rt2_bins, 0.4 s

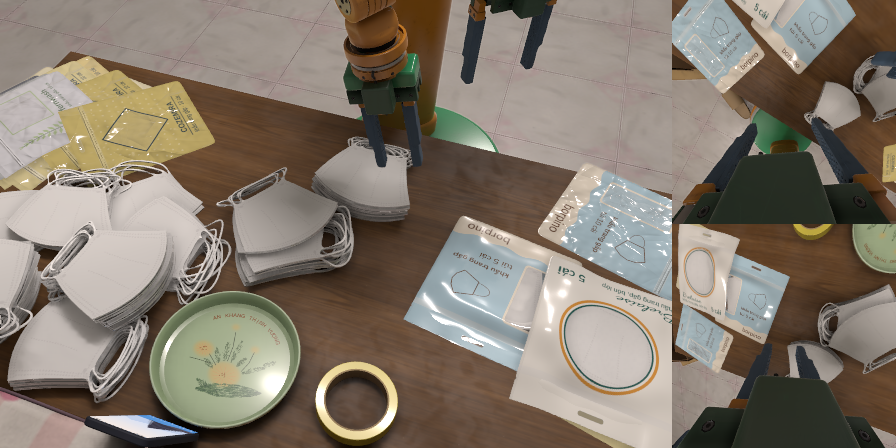R 295 -200 180, 15 18 -97, -51 -82 -24, 35. L 226 -28 227, 0 0 -100, 0 -100 0, 80. Camera 808 -473 755, -59 22 -78, 34 94 0

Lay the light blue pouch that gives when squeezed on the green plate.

0 168 154 127 149 121 77 170 128 128 128 128 128 128 0
